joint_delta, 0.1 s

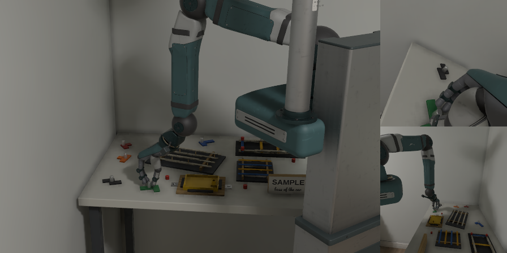R joints -31 67 112 -36 7, 466 266 29, -3 7 -100, 90 43 0, 16, tips 15 31 125, 21 62 126, 4 63 125. Torso joints 810. Camera -823 923 768, 79 -50 -36, -53 -85 0

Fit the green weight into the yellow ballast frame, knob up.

R501507495498503489t500506500i500494500m500494500
